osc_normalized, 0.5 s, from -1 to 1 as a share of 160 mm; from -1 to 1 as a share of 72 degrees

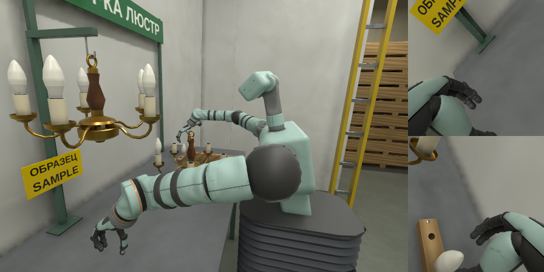R 645 -439 126, 0 0 -100, 84 55 0, 46, tips 12 10 104, 20 69 105, 5 69 105. L 498 481 86, 0 0 -100, -100 0 0, 45, tips 12 -10 104, 20 -68 105, 6 -68 105. Base. Camera 162 852 498, 25 -94 -24, -97 -26 2

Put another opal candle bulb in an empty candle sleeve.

[0.001, 0.004, -0.257, 0.000, 0.000, 0.000, -0.16, 0.000, 0.000, 0.000, 0.000, 0.000, 0.000, 0.000, 0.000, 0.000, 0.000, 0.000, 0.000, 0.000, 0.000, 0.000, -0.12, 0.000, 0.000, 0.000, 0.000, 0.000, 0.000, 0.000, 0.000, 0.000, 0.000, 0.000, 0.000]
